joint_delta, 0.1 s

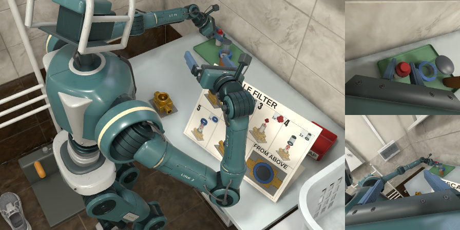R joints 45 35 15 130 -67 84 18, 324 -160 448, 21 97 -12, 91 -24 -33, 110. L joints 70 25 -65 24 -76 43 -51, 750 297 47, 64 -37 -67, -49 -87 1, 34. Torso joints 426. Base. Camera -161 -798 1134, 33 56 -76, 87 -50 0

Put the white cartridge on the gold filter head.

L500500500501500500501486 B500500500
